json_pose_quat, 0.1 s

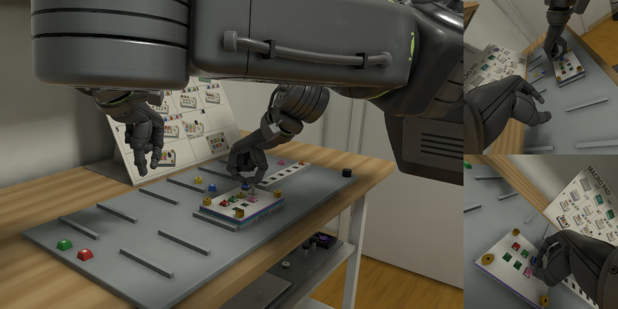R 393 49 67, 1 0 -100, 100 -1 1, 0, tips 15 32 90, 18 44 92, 6 36 56, -8 33 50, -17 32 46. L 445 244 141, 0 0 -100, -33 95 0, 9, tips 13 -24 105, 13 -55 105, 5 -36 63, -8 -34 56, -18 -33 50. Base. Camera -41 673 361, 58 -76 -30, -79 -61 3
{"right": {"position": [0.393, 0.049, 0.067], "rotation": [0.004, 0.712, 0.702, 0.003], "gripper": 0.000, "thumb": [0.015, 0.032, 0.090], "index": [0.018, 0.044, 0.092], "middle": [0.006, 0.036, 0.056], "ring": [-0.008, 0.033, 0.050], "little": [-0.017, 0.032, 0.046]}, "left": {"position": [0.445, 0.244, 0.141], "rotation": [0.001, -0.165, 0.986, 0.000], "gripper": 0.009, "thumb": [0.013, -0.024, 0.105], "index": [0.013, -0.055, 0.105], "middle": [0.005, -0.036, 0.063], "ring": [-0.008, -0.034, 0.056], "little": [-0.018, -0.033, 0.050]}, "base": [0.000, 0.000, 0.000]}

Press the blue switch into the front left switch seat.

{"right": {"position": [0.381, 0.091, 0.057], "rotation": [-0.001, 0.712, 0.702, 0.002], "thumb": [0.016, 0.039, 0.087], "index": [0.017, 0.038, 0.088], "middle": [0.005, 0.036, 0.056], "little": [-0.016, 0.032, 0.046]}, "left": {"position": [0.446, 0.244, 0.141], "thumb": [0.013, -0.023, 0.105], "ring": [-0.008, -0.034, 0.055], "little": [-0.017, -0.033, 0.050]}}
